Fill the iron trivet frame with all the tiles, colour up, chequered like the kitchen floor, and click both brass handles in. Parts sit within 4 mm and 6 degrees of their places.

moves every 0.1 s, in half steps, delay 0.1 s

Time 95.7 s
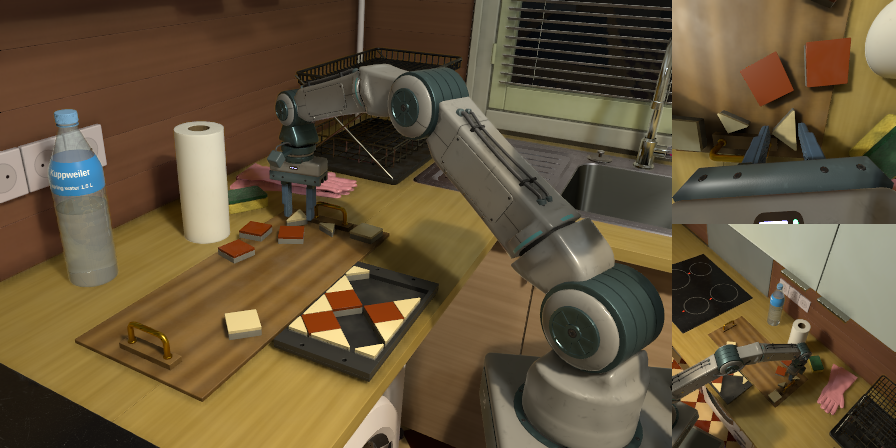C526 R483636540500600501406500535040e537558473

hold
R500500500500500500460
hold
hold
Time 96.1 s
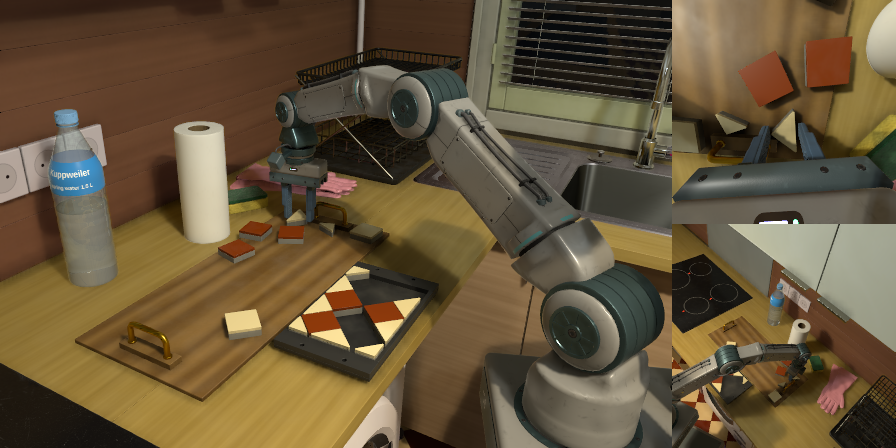C526 R483637540500600501406500535033e536558473

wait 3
R501492498
R501484498
R500472500
R499466502500502500500
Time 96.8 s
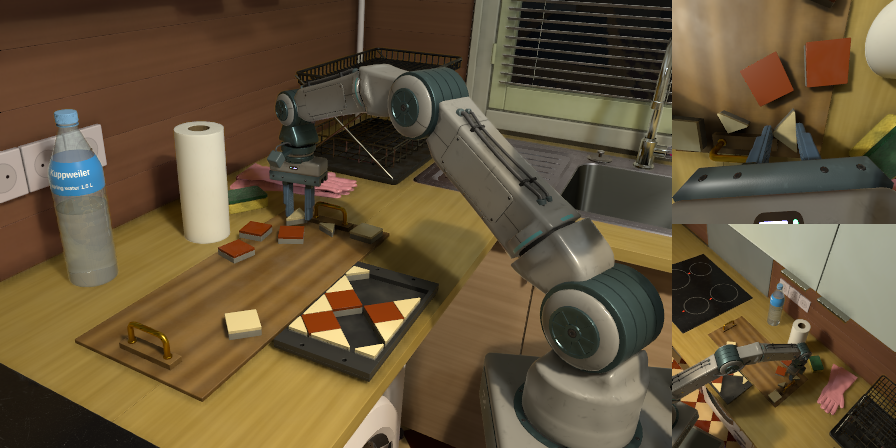C526 R483635540500600501406500535033e537558472

R500456500500512500500
R502448497500524500500
R509446487500534500500
R516452472500538500500
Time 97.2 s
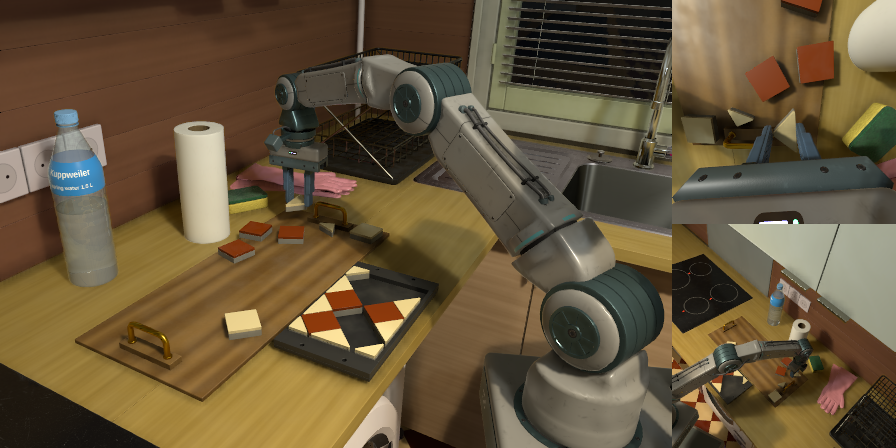C526 R483627540500600501410500543033e537556471

R528466456500540500500
R535482441500538500500
R539492435500538500500
R539494435500540500500
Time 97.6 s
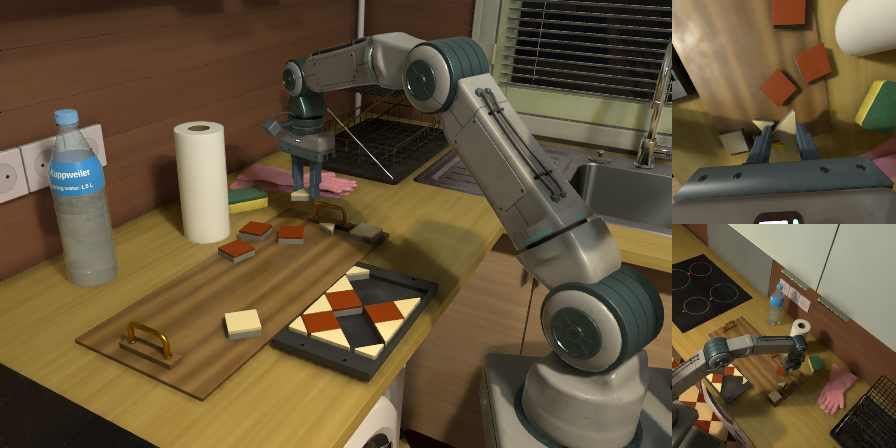C526 R489620532500600501425499566033e541544463

R539496435500540500500
R539498435498540499500
R541500433498538499500
R539502435498538499500
